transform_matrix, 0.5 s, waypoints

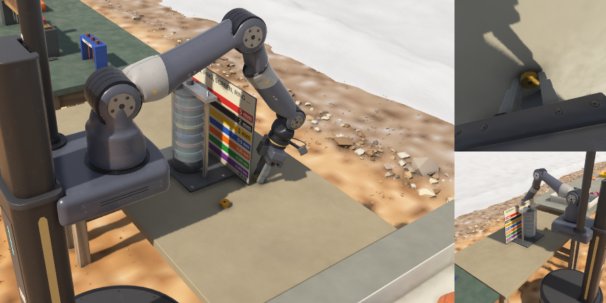R 519 -29 17, -32 15 -94, -41 -91 0, 29. Base. Camera -413 -1075 975, 51 67 -53, 81 -58 5
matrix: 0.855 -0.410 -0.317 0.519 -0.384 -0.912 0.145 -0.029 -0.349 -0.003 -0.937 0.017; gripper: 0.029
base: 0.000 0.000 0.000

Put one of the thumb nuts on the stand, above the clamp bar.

matrix: 0.881 -0.338 -0.331 0.525 -0.316 -0.941 0.120 0.001 -0.352 -0.001 -0.936 0.207; gripper: 0.020
